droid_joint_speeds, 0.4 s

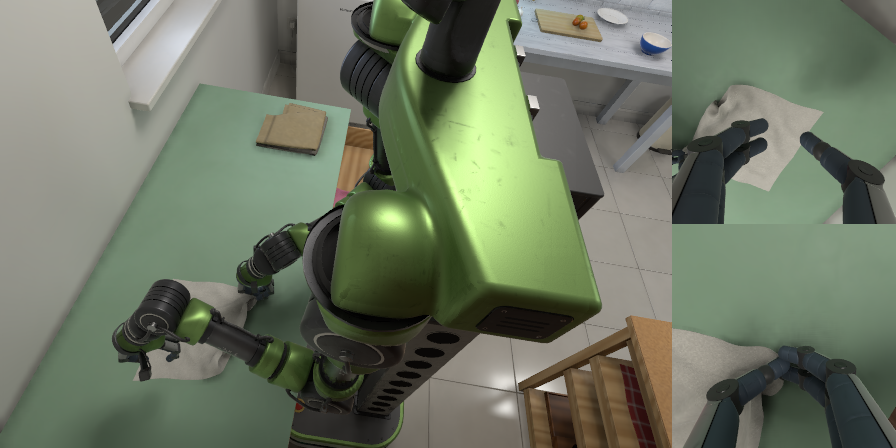R joints -46 -23 116 -23 -60 -142, 307 -37 155, -1 0 -100, -97 -24 1, 0, tips 0 -3 141, 12 3 143, -12 3 143. L joints -9 -5 123 -21 -83 -151, 465 200 284, 0 0 -100, 91 41 0, 34, tips 0 26 145, 12 -25 147, -12 -25 146. Torso joints 657. Base. Camera 127 419 1190, 0 -58 -82, -99 -13 9

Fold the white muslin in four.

[0.00, 0.00, 0.04, 0.01, -0.03, -0.01, 1.00, 0.000, -0.041, 0.016, 0.000, 0.038, 0.012, 0.000, 0.037, 0.012, 0.00, 0.00, -0.05, 0.02, 0.05, -0.01, 0.80, 0.000, -0.011, 0.000, 0.000, 0.014, 0.000, 0.000, 0.014, 0.000, 0.000, 0.000, 0.000, 0.000]
